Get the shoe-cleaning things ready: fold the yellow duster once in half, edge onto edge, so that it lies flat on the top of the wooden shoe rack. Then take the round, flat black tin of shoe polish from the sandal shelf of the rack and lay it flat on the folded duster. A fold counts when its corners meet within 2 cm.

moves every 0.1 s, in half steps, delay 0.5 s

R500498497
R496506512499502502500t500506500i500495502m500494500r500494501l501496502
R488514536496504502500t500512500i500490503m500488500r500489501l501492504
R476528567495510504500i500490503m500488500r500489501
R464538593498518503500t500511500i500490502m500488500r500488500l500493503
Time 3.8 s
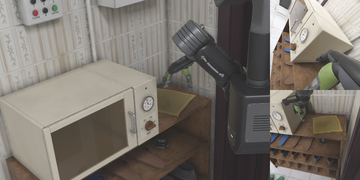C526 R532660592500600500400500504083t516498613i525600610m507602614r489602610l471598591e537589526

R456546610500526500500t500510500i500489502m500488500r500488500l500492503
R451544616504528498500t500510500i500490501m500488500r500488500l500492503
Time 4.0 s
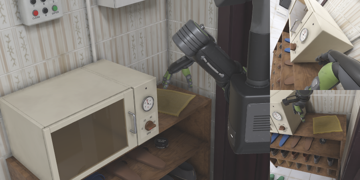C526 R532660592500600500400500504083t516498613i525600610m507602614r489602610l471597591e537589526

R449542619504530498500t500510500i500491501m500495500r500495500l501493502
R447540621504532498500t500508500i500497500m500495500r500496500l501493502
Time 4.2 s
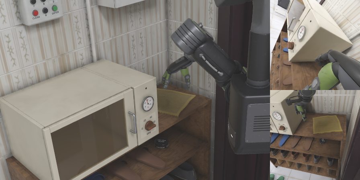C526 R530662596499600498400499506072t516506614i525594612m507594614r489593611l471593593e536589530

R447540621504534498500t500503500i500498500l500497501
R446542620506532499500t500499500i500499500m500499500l500497501
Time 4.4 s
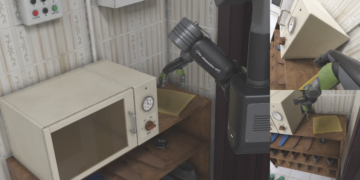C526 R526666606498600497401499512061t516511614i525588613m506588614r489587611l471589595e534590539

R444550609504528501500t500507498i500496500m500497499l500499500
R445558591504522501500t500502500i500501500m500499500
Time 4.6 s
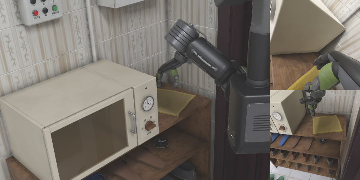C526 R521671618499600497402500522048t516517614i525582614m506580614r489580611l471584597e532593548

R454556566504516501500i500501500
R465546539
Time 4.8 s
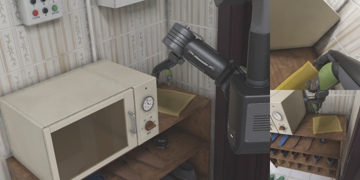C526 R516675631500600498405501533041t516522614i525579614m506579614r489579611l472580598e531598555

R479528517
hold
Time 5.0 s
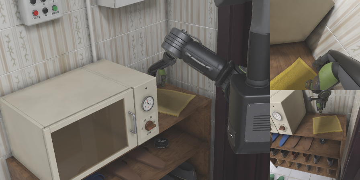C526 R511680642500600498409501542039t516521614i525576614m506578614r489577611l472579598e530604563

hold
hold
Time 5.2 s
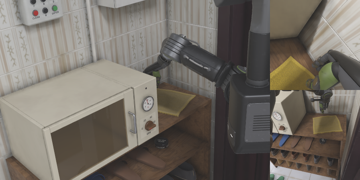C526 R505686651501600499412501548034t516525613i525575614m506576614r489577611l472576599e530611569

hold
hold
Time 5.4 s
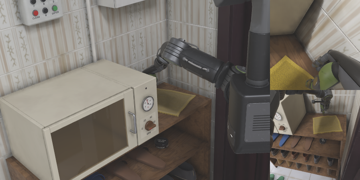C526 R502691655500600499414501550036t516524613i525576614m506577614r489577611l472575599e531617573

hold
hold
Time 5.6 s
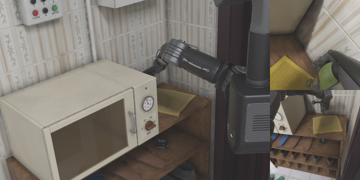C526 R502691655500600500414500550036t516524614i525576614m506577614r489577611l472575599e531618573

R501496496
hold
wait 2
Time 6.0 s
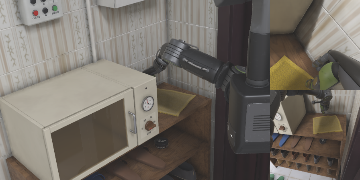C526 R502691655500600500414500550036t516524614i525576614m506577614r489577611l472575599e531618573

R502516497
R505534496
R505540496500498500500
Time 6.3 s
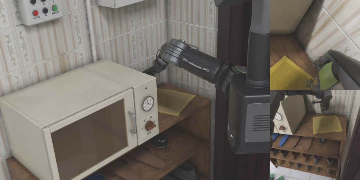C526 R502691655500600500414500550036t516524614i525576614m506577614r489577611l472575599e531618573

R502534497
R501530496
R500524497
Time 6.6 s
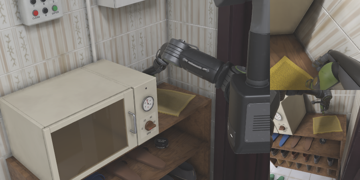C526 R502691655500600500414500550036t516524614i525576614m506577614r489577611l472575599e531618573

R501514498
R501504498
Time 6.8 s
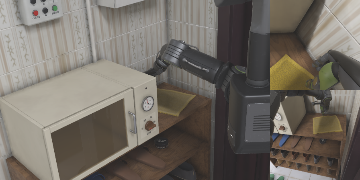C526 R502694654500600500414500550036t516524614i525576614m506577614r489577611l472575599e531619574

hold
hold
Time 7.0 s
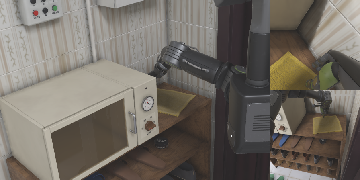C526 R502698654500600500413500549036t516524614i525576614m506577614r489577611l472575599e531621575

R501498498
R501502498
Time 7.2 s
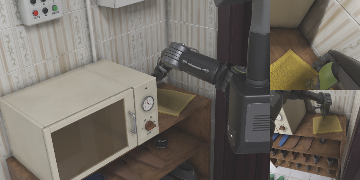C526 R502701654500600500413500550036t516524614i525576614m506577614r489577611l472575599e531622575

R501504498
R501504498
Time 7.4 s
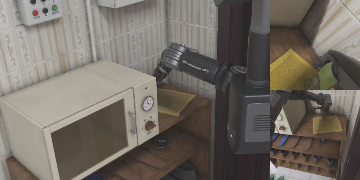C526 R502702654500600500413500549036t516524614i525576614m506577614r489577611l472575599e531623575

R501504498
R501504498
hold
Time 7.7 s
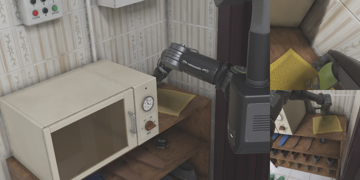C526 R502702654500600500413500549036t516524614i525576614m506577614r489577611l472575599e531623575

hold
R501504498
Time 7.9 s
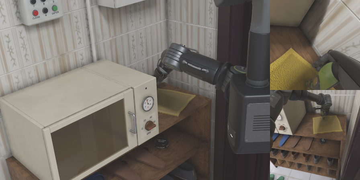C526 R502702654500600500413500549036t516524614i525576614m506577614r489577611l472575599e531623576

hold
Rt500506500i500495500m500495500r500495500l500494501
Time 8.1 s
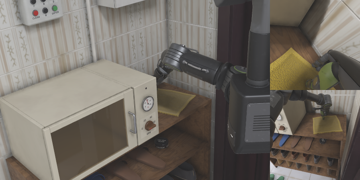C526 R502703654500600500413500549036t516524614i525576614m506576614r489577611l472575599e531623576

hold
Ri500495500m500495500r500495500l500494501
Rt500507500i500495500m500495500r500495500l500495500
Rt500507500i500495500m500495500r500495500l500495500
Rt500507500i500495500m500495500r500495500
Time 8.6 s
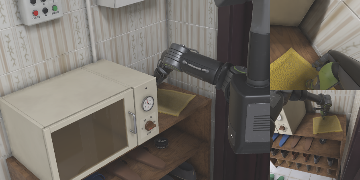C526 R502703654500600500413500549036t516524614i525576614m506576614r489577611l472575599e531623576

Rt501508499i500496499m500495500r500495500l500497500
Rt501509499i500495499m500495500r500495500
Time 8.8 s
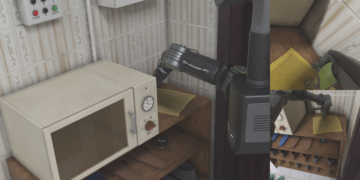C526 R502703654500600500413500549030t516526614i525572614m506573614r489573611l472570599e531623576

Rt501509499i500498500m500495500r500494500l500498500
Rt500508500i500500501m500495500r500494500l500497500
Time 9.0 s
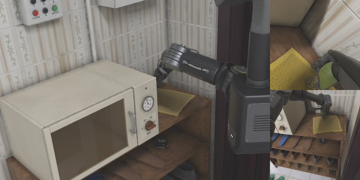C526 R502703654500600500413500549026t516528614i525569614m506571614r489571611l472567599e531624576

Rt500507500i500499500m500495500r500494500l500497500
Rt500507499i500496499m500494500r500494500l500496500
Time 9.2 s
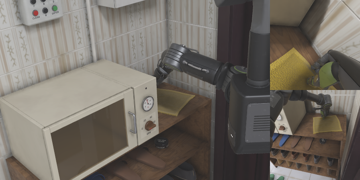C526 R503703654500600500413500549020t515531614i525566613m506568614r489568611l472565599e531624576

Rt501509498i500495499m500494500r500494500l500495499
Rt501509498m500494500r500494500
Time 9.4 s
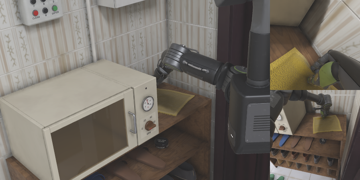C526 R502703654500600500413500549013t516535614i525564613m506565614r489565611l472564599e531624576

Rt501504499m500498499r500493499l500496499
R502504497i500496499r500495499l500498500
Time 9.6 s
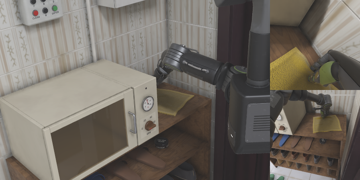C526 R502703654500600500413500549009t516538614i525564613m506562615r489561612l472562599e531624576

Ri500496499
Ri500495499l500498500
